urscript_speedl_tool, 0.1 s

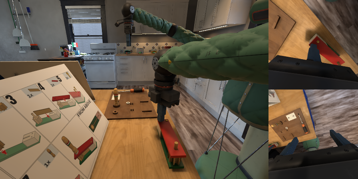R -38 -8 921, 0 100 0, 6 0 100, 110. L 100 261 399, -1 100 0, 51 0 -86, 0. Camera 327, 0 34 94, 100 1 0

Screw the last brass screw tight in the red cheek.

speedl(in_tool([0.000, 0.000, 0.000, 0.00, 0.00, 0.00]), a=5) # right
rq_move(0) # right
speedl(in_tool([-0.003, 0.001, -0.011, 0.00, 0.00, 0.00]), a=5) # left
rq_move(255) # left
